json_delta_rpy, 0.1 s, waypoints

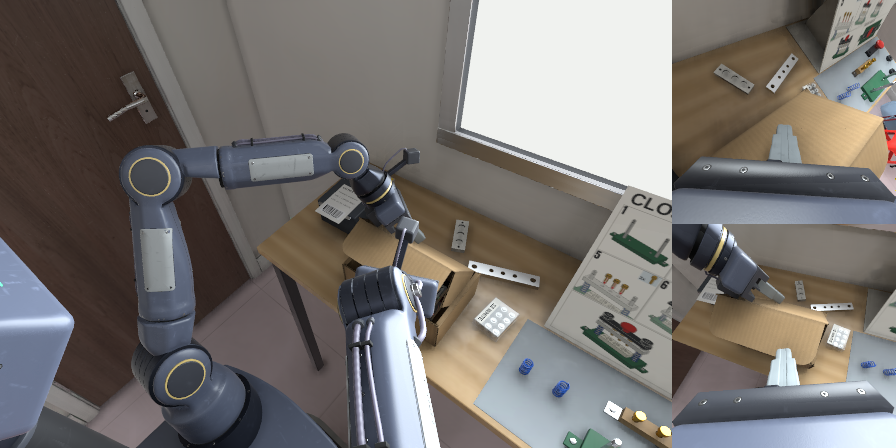R 400 -56 201, 59 25 -77, 39 -92 1, 0. L 536 10 145, 24 -53 -81, -65 -71 27, 0. Base. Camera 104 -258 745, 44 52 -74, 67 -73 -11

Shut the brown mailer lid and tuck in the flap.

{"right": {"position": {"x": 5.1, "y": 46.0, "z": -2.6}, "rotation": {"roll": 0.3, "pitch": -0.3, "yaw": 14.7}}, "left": {"position": {"x": -0.8, "y": 0.0, "z": -0.9}, "rotation": {"roll": 0.2, "pitch": -0.1, "yaw": 0.0}}}
